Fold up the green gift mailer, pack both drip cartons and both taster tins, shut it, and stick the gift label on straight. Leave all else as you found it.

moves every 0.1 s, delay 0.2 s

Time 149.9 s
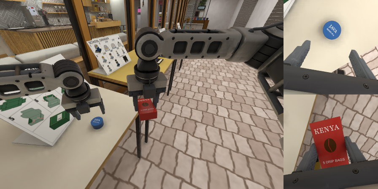C537 R507568317500600507598499521057e577516315 L449585325491597524594500535085e399523266 E482537

R520492477
R507498492498498500500
hold
R499500500499500500500
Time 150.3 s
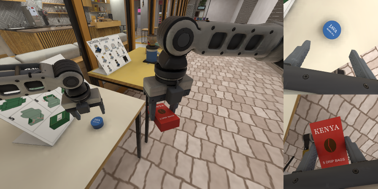C537 R517564305500600501595500532057e589515310 L448585325491597524594500535085e399523266 E482537

hold
hold
hold
L498520509
L496539517
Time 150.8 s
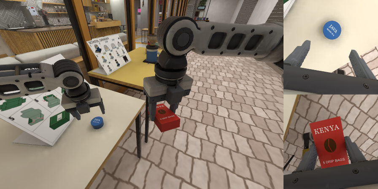C537 R517564305500600500595500532057e589515310 L448585325491597524594500535085e399523266 E482537

L495546519
L496540516
L497536511e508516507
L497531508
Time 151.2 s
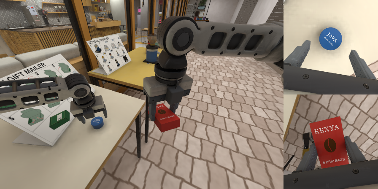C537 R517564305500600500595500532057e589515310 L447600332491597523594500535085e401530269 E482537

L498518505
hold
L500500501
L500500500500500500467
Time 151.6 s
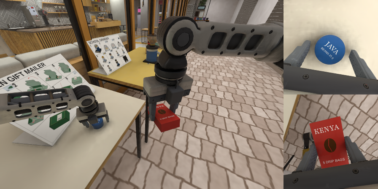C537 R517564305500600500595500532057e589515310 L446610335491597524594500535085e404536271 E482537

hold
hold
hold
hold
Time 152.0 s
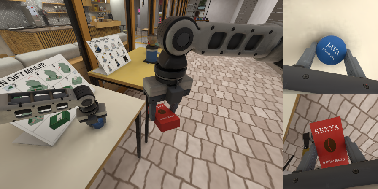C537 R517564305500600500595500532057e589515310 L446610335491597524594500535057e404537271 E482537

L500500500501500500494
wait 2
L500477500
L500454500
L500445497499500500500
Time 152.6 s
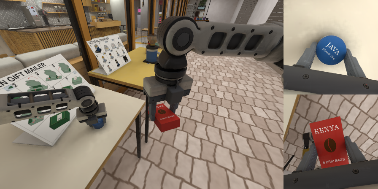C537 R517564305500600500595500532057e589515310 L446610335491597525594500535057e403537271 E482537

L499450491498500500500e494474493
L498457481497500499500e491474489
L497465469496500499500
L496473458494500498500
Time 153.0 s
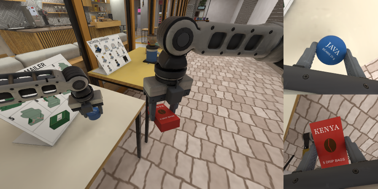C537 R517564305500600500595500532057e589515310 L446590333491597524594500535057e401527268 E482537

L496477451493501498500
L495480447493501498500
L495481446492501498500
L495481446492501497500e483491472
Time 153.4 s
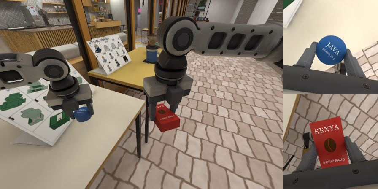C537 R517564305500600500595500532057e589515310 L444577316494598517594500534057e394520260 E482537

L495480447492500497500
L495480446492500498500
L496482450493501498500
L498489468495501499500
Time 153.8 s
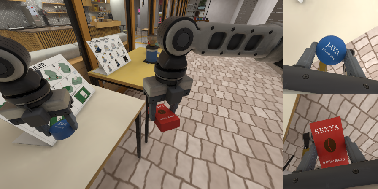C537 R517564305500600500595500532057e589515310 L442569293498600507594500533057e385516247 E482537

hold
L500500499
hold
L500500500
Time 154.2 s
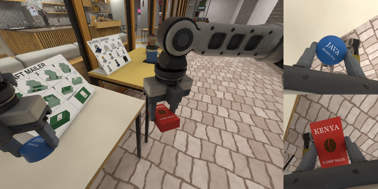C537 R517564305500600500595500532057e589515310 L441564280499600500595500532057e382516240 E482537

B496500497
B489500491
B481500484
B474501477
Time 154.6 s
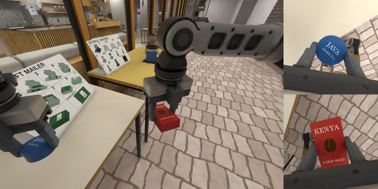C537 R517564305500600500595500532057e589515310 L441564279500600500595501532057e382516239 E482537

B467501471
B460501465
B453501460
L501499500 B448502455
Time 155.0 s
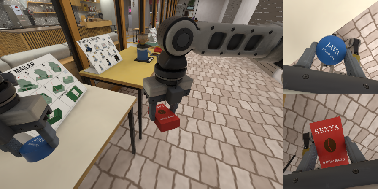C537 R517564305500600500595500532057e587515313 L441564280500600500595501532057e381516240 E482537

R501499499 B443503451
B439503447
B435504443
B432504441
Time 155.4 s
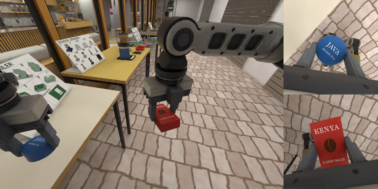C537 R517564305500600500595500532057e586515314 L442564280499600500595501532057e381515240 E482537

R500500500 B429504439
B428504438
B428504437
B429504438
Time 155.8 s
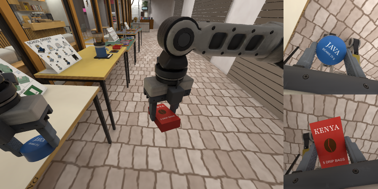C537 R518564305500600500595500532057e586515315 L442564280499600500595501532057e380515241 E482537

B430504439
L500500500 B431504440
B434504443
B438503446
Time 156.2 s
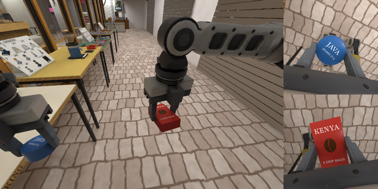C537 R517564305500600500595500532057e586515315 L442564280499600500595501532057e380515241 E482537

B442502450
L499500500500500499500 B447502454
B452502459
B459502464
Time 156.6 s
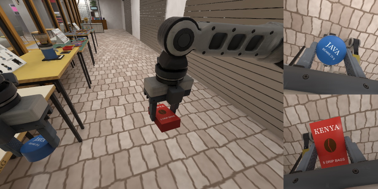C537 R517564305500600500595500532057e587515314 L442564280499600500595501532057e381516241 E482537

B466501470
R499500501 B473500476
B480500482
R499500500 B487500489
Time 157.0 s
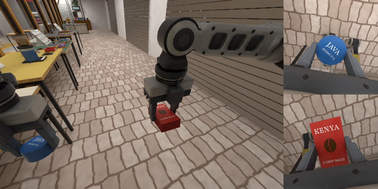C537 R517564305500600500595500532057e588515312 L441564280500600500595500532057e381516240 E482537

L499501500
B500500502
B503500508
B504500514
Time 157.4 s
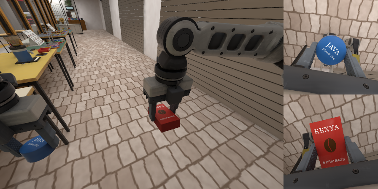C537 R517564305500600500595500532057e589515310 L441564280500600500595500532057e382516240 E482537

B506500520
B507500526
R499500501 B509500531
B510501536
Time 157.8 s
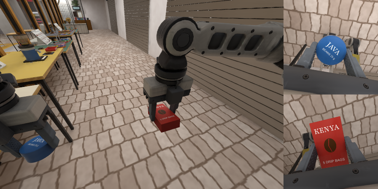C537 R517564305500600500595500532057e590515309 L441564280500600500595500532057e382516240 E482537

B512501541
B514501547
B515500552
B516501556
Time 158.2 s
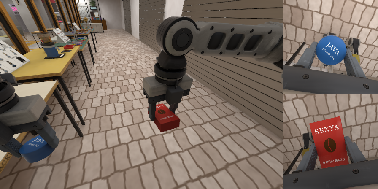C537 R517564305500600500595500532057e591515308 L441564280500600500595500532057e383516241 E482537

L499499499 B518501560
L499500499500499500500 B519501565
R499500500 B520501569
B521501572
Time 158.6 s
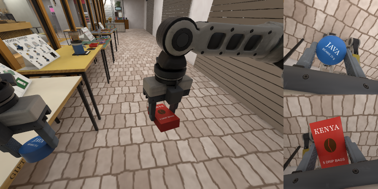C537 R517564305500600500595500532057e591515307 L441564279500600500595500532057e383516241 E482537

B522502575
B523502578
B524502580
B524501582
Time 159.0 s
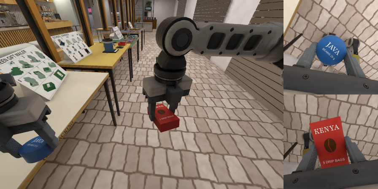C537 R517564305500600500595500532057e592515306 L441564279500600500595500533057e383516241 E482537

B525502584
B525502585
B525502586
B525502587
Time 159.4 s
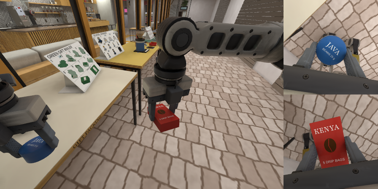C537 R517564305500600500595500532057e592515306 L441564279500600500595500533057e383516242 E482537

B526502587
B526502586
B525502586
B524502585
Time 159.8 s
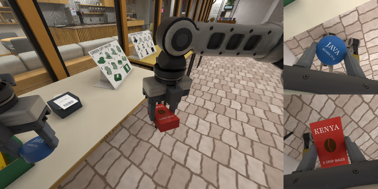C537 R517564305500600500595500532057e592515306 L441564279500600500595500533057e383516242 E482537

B524502583
B524502581
B524502579
B523501577
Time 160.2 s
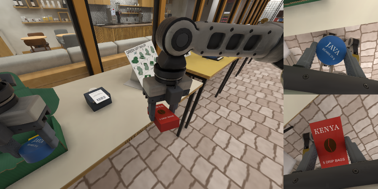C537 R517564305500600500595500532057e592515306 L441564279500600500595500533057e383516241 E482537

B521501574
B520501570
B519502566
B519501563
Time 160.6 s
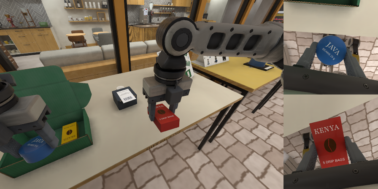C537 R517564305500600500595500532057e591515307 L441564279500600500595500533057e383516241 E482537

B518501559
B516501554
B514501549
L500499500 B513500545
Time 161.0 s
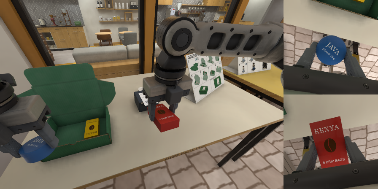C537 R517564305500600500595500532057e591515307 L441564279500600500595500533057e382516241 E482537

B512500540
B510500534
B508500528
B506500522
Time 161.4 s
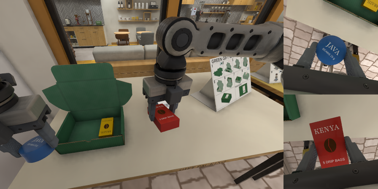C537 R517564305500600500595500532057e590515308 L441564279500600500595500533057e382516240 E482537

R501500500 L501500500 B505500517
R501500500 B504500511
L501500500500501500500 B502500506
hold
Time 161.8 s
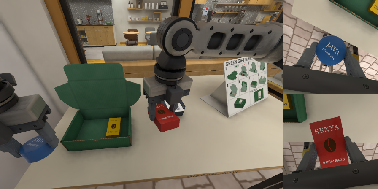C537 R517564305500600500595500532057e589515309 L441564279500600500595500533057e382516240 E482537

hold
hold
hold
R482507506503503501500
R464514511506505501500
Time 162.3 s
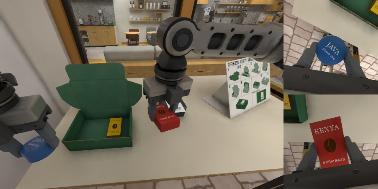C537 R517564305500600500595500532057e589515310 L442564279500600500595500532057e382516239 E482537

R455517513507506501500
R455516514507506502500
R456516514507507502500
R456517514507507502500
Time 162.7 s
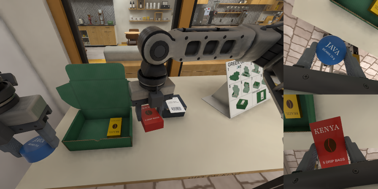C537 R505569309499600507597499526057e577515315 L442564279500600500595500532057e382516239 E482537

R455517513507506502500e454500505
R456516513507506502500
R456515514508506502500
R459515513507506502500
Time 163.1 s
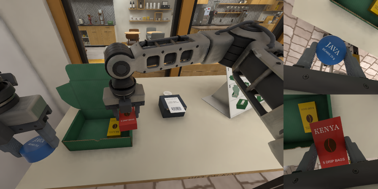C537 R486576314498599516599499516057e558516319 L442564279500600500595500532057e382516239 E482537

R474510508
R490503503502501501500
hold
hold
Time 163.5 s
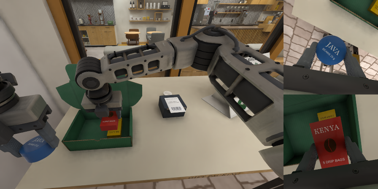C537 R471582319498597525600499509057e542518318 L442564279500600500595500532057e382516239 E482537

R499512509
R499524517
R499529518
R499526514
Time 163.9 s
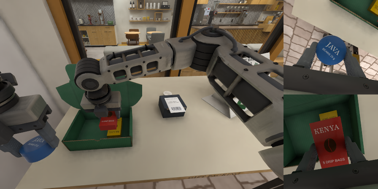C537 R470583321498597526600500509057e541519319 L442564280500600500595500532057e382516240 E482537

R499523507
R500522503e496508500
R500522501
R500520500500500500515
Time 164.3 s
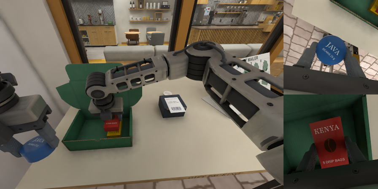C537 R469595327498597526600500509057e541526320 L442564279500600500595500532057e382516239 E482537

R500512499
R500504499
hold
hold
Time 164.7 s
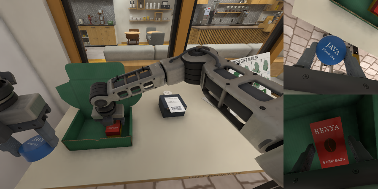C537 R469602327498597526600500509072e539529320 L442563279500600500595500532057e382515239 E482537

hold
R501477497
R503456493
R512453491
R523464491500500500503e525478500 L500501504
